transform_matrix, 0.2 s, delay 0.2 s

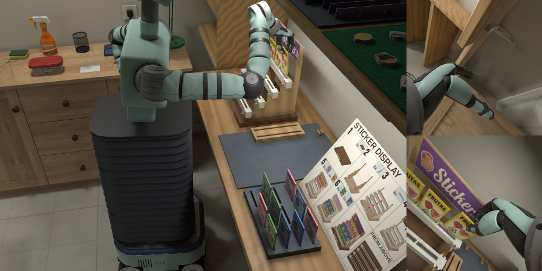R 544 29 1158, 13 3 -99, 97 19 14, 0, tips 12 33 105, 17 46 105, 3 46 105. L 66 377 729, 47 33 -82, -67 -48 -57, 81, tips 13 10 103, 18 -89 104, 3 -90 105. Base. Camera 170 -1352 1844, 3 79 -62, 100 -5 -1
right matrix: -0.190 0.973 0.133 0.544 0.982 0.188 0.033 0.029 0.007 0.137 -0.991 1.158; gripper: 0.000; thumb: 0.012 0.033 0.105; index: 0.017 0.046 0.105; middle: 0.003 0.046 0.105
left matrix: 0.577 -0.670 0.467 0.066 -0.816 -0.476 0.327 0.377 0.003 -0.570 -0.822 0.729; gripper: 0.081; thumb: 0.013 0.010 0.103; index: 0.018 -0.089 0.104; middle: 0.003 -0.090 0.105
base: 0.000 0.000 0.000

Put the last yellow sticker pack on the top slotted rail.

right matrix: -0.193 0.971 0.141 0.547 0.981 0.189 0.040 0.040 0.012 0.146 -0.989 1.147; thumb: 0.012 0.039 0.103; index: 0.018 0.042 0.104; middle: 0.004 0.043 0.104
left matrix: 0.577 -0.669 0.468 0.066 -0.817 -0.475 0.328 0.376 0.003 -0.572 -0.820 0.729
